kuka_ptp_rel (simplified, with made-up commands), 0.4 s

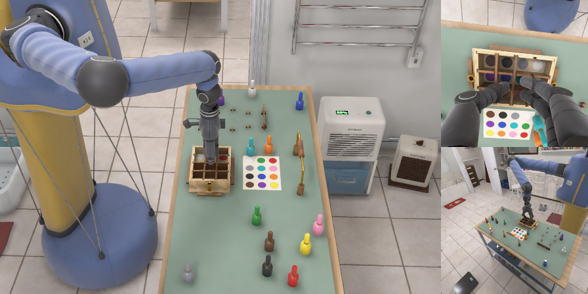R joints 111 37 -120 122 -66 5 62, 642 -165 86, 0 2 -100, -33 94 2, 20, tips 0 -21 176, 15 20 177, -15 22 178. Torso joints 692. Base. Camera 1113 -1448 1309, -24 71 -66, 95 32 0

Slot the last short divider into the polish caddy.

PTP_REL {A1 0.68, A2 -6.49, A3 1.25, A4 -3.27, A5 0.49, A6 2.69, A7 -10.03}
GRIP(19.7)
SET_index({index_x 0.0, index_y 0.4, index_z 1.0})
SET_middle({middle_x 0.0, middle_y -1.2, middle_z 0.0})
